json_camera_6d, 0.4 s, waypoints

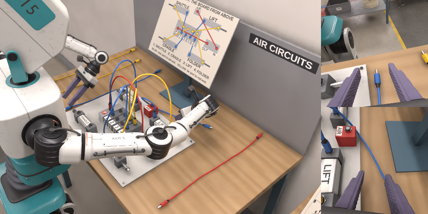R 99 43 1440, -32 20 93, 89 -29 36, 45. L -441 -35 1531, -64 77 6, -57 -52 63, 62. Base. Camera 1000, 0 -77 -64
{"right": {"position": [0.099, 0.043, 1.440], "rotation": [-0.339, -0.937, 0.084, 0.886, -0.288, 0.363], "gripper": 0.045}, "left": {"position": [-0.441, -0.035, 1.531], "rotation": [-0.515, -0.372, -0.772, -0.572, -0.522, 0.633], "gripper": 0.062}, "base": [0.000, 0.000, 0.000]}

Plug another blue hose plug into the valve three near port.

{"right": {"position": [0.141, 0.044, 1.473], "rotation": [-0.175, -0.977, 0.126, 0.971, -0.150, 0.186], "gripper": 0.045}, "left": {"position": [-0.441, -0.035, 1.531], "rotation": [-0.514, -0.373, -0.772, -0.572, -0.521, 0.633], "gripper": 0.062}, "base": [0.000, 0.000, 0.000]}
